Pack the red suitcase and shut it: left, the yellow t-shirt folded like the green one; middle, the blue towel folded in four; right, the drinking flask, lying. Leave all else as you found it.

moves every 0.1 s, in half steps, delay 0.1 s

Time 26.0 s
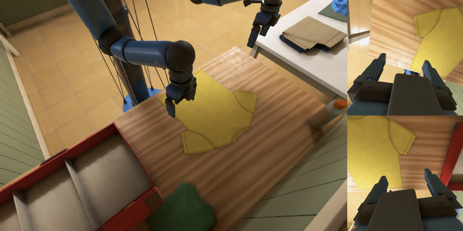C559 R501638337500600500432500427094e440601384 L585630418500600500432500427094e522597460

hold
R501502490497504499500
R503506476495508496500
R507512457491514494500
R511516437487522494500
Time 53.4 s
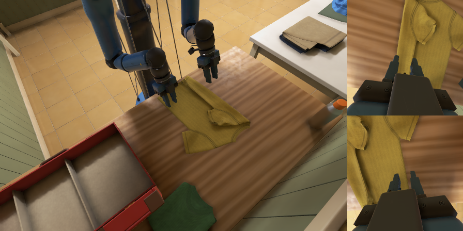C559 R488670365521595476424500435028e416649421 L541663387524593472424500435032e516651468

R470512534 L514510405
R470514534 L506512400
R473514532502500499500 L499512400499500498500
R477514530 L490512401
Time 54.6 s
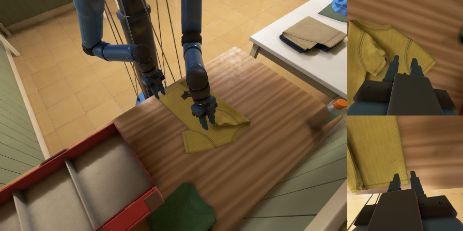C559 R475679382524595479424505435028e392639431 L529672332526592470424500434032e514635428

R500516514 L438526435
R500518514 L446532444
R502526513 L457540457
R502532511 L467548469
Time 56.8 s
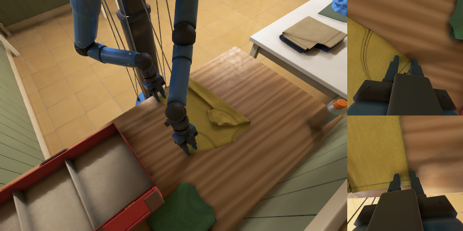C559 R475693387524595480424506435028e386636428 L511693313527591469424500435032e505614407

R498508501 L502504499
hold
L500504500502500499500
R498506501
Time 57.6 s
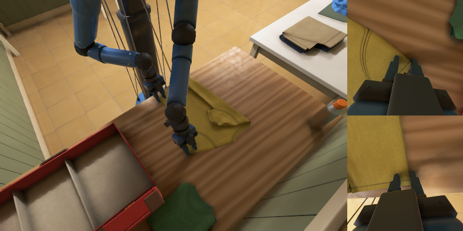C559 R475693387524595480424505435026e386636428 L511693313527591469424500435031e505613406

R499508498501500502494 L501506502502500499493
R500506500 L502506503
R501508502501500502494 L506506506501500502494
L507506507
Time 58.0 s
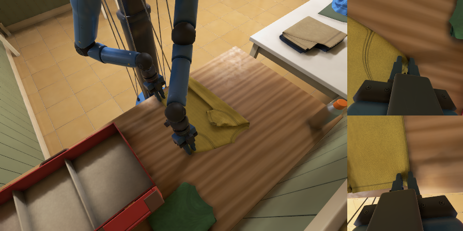C559 R475693387524595480424506435016e386636428 L511693313527591469424500435018e505613406

R501506502498500501497 L507506507502500499495
R504506502 L506508506
R504508502501500502495 L506506506502500499495
R505508504 L507508507
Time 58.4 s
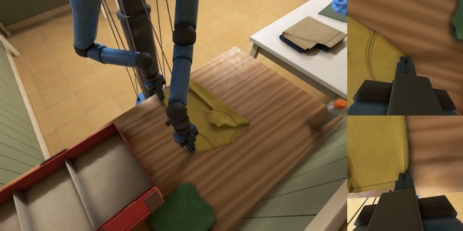C559 R475693388524595480424506435005e386637426 L512693314527591469424500435005e506615408

R505506504 L507508507
R505506504 L508508509
L509508506
R504506502 L506508506
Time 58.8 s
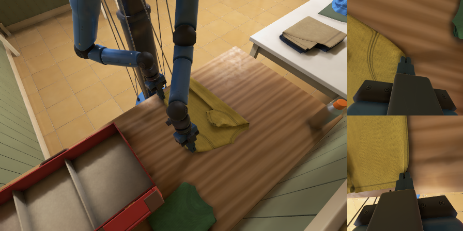C559 R476693389524595480424506435003e386637424 L513693315527591469424500435002e506618410

hold
hold
R500508500
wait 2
R500504500 L505498504499500503500
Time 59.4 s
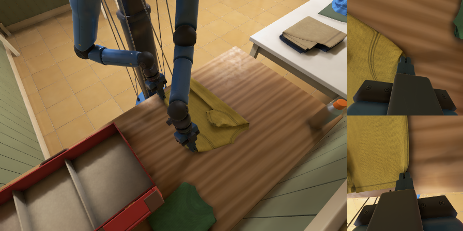C559 R477693389524595480424506435003e386637424 L514693315527591469424500435002e506618410

R501498502499498503500 L506484506498500504500
R504492502498498504500 L509466506496498505500
R505486504496500505500 L510454508497498507500
R503484505497500507500 L512452511496500508500
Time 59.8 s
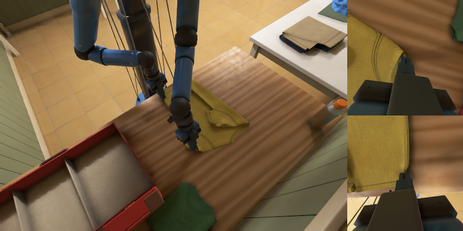C559 R477693389523595480425504434003e387638422 L515689316525591467424497435002e508623414

R505484504499500506500 L516456513494500506500
R508486504499500506500 L521460517494500506500
R510488508499500506500 L522462519494500506500
R511488509499500506500 L527466523494500506500
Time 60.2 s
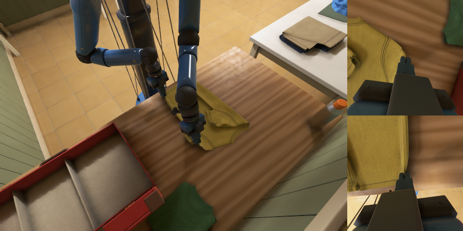C559 R478689390518596478424500435003e389640418 L518679319520591463425490435002e511629420

R509488511499500506500 L531468525494500506500
R511490509498500504500 L532472527494500506500
R511492509498500504500 L533478528496498505500
R512494511499500506500 L533482528497498507500
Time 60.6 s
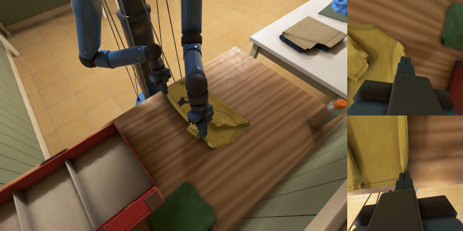C559 R480687392515596477424496435003e393642413 L525672325515590459425484436002e515634427

R512494511499500506500 L536484529494500506500
R512494511499500506500 L537486531494500506500
R515496512499500506500 L535488532496500505500
R515498512498500504500 L537492531496500505500
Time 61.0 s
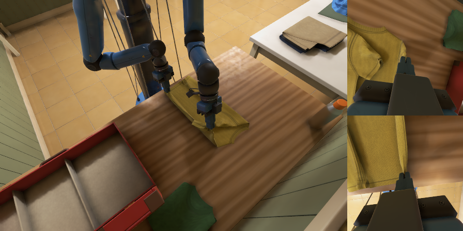C559 R483685394511597476425493435003e398645410 L533668331511589456426478436002e519638433

R512498511498500504500 L537496531494500506500
R512500511498500504500 L538502532494500506500
R513502513498500504500 L538504532496500505500
R513502513498500504500 L535508532496500505500
